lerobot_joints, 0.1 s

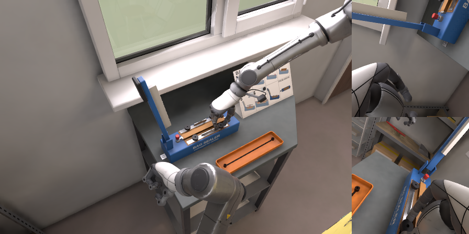R joints 81 57 -110 101 124 -19 -51, 591 -196 803, 0 1 -100, 19 98 1, 9, tips 16 33 134, 17 67 135, 7 49 67, -11 47 60. L joints 9 12 -50 126 -41 -110 19, 450 170 872, 10 57 -82, -100 7 -7, 9, tips 17 -33 122, 19 -69 123, 6 -47 80, -11 -44 71. Torso joints 732. Base. Camera 152 238 1506, 60 -32 -73, -52 -85 -5
{"right_j1.pos": 80.9, "right_j2.pos": 57.5, "right_j3.pos": -109.7, "right_j4.pos": 101.4, "right_j5.pos": 123.7, "right_j6.pos": -19.2, "right_j7.pos": -51.0, "right_grip.pos": 9, "right_thumb_x.pos": 15.7, "right_thumb_y.pos": 32.8, "right_thumb_z.pos": 133.7, "right_index_x.pos": 16.9, "right_index_y.pos": 66.9, "right_index_z.pos": 135.2, "right_middle_x.pos": 7.2, "right_middle_y.pos": 49.0, "right_middle_z.pos": 67.5, "right_ring_x.pos": -10.8, "right_ring_y.pos": 47.1, "right_ring_z.pos": 60.0, "left_j1.pos": 9.0, "left_j2.pos": 11.6, "left_j3.pos": -50.2, "left_j4.pos": 126.2, "left_j5.pos": -41.1, "left_j6.pos": -110.5, "left_j7.pos": 18.9, "left_grip.pos": 8, "left_thumb_x.pos": 16.8, "left_thumb_y.pos": -33.0, "left_thumb_z.pos": 121.8, "left_index_x.pos": 18.5, "left_index_y.pos": -69.3, "left_index_z.pos": 123.3, "left_middle_x.pos": 6.4, "left_middle_y.pos": -46.6, "left_middle_z.pos": 79.9, "left_ring_x.pos": -10.7, "left_ring_y.pos": -43.8, "left_ring_z.pos": 71.1, "t1.pos": 732.0, "forward.pos": 0.0, "left.pos": 0.0, "turn_left.pos": 0.0}

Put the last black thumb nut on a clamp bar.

{"right_j1.pos": 92.5, "right_j2.pos": 52.2, "right_j3.pos": -129.1, "right_j4.pos": 106.2, "right_j5.pos": 124.0, "right_j6.pos": 0.4, "right_j7.pos": -35.2, "right_grip.pos": 0, "right_thumb_x.pos": 16.6, "right_thumb_y.pos": 46.6, "right_thumb_z.pos": 129.8, "right_index_x.pos": 18.7, "right_index_y.pos": 54.0, "right_index_z.pos": 131.3, "right_middle_x.pos": 7.1, "right_middle_y.pos": 48.1, "right_middle_z.pos": 68.1, "right_ring_x.pos": -10.8, "right_ring_y.pos": 47.2, "right_ring_z.pos": 60.0, "left_j1.pos": 8.9, "left_j2.pos": 11.6, "left_j3.pos": -50.1, "left_j4.pos": 126.2, "left_j5.pos": -41.1, "left_j6.pos": -110.4, "left_j7.pos": 18.9, "left_grip.pos": 8, "left_thumb_x.pos": 16.8, "left_thumb_y.pos": -33.0, "left_thumb_z.pos": 122.2, "left_index_x.pos": 18.3, "left_index_y.pos": -68.3, "left_index_z.pos": 123.1, "left_middle_x.pos": 6.3, "left_middle_y.pos": -46.7, "left_middle_z.pos": 79.6, "left_ring_x.pos": -10.7, "left_ring_y.pos": -43.6, "left_ring_z.pos": 70.4, "t1.pos": 731.9, "forward.pos": -0.1, "left.pos": 0.0, "turn_left.pos": 0.0}
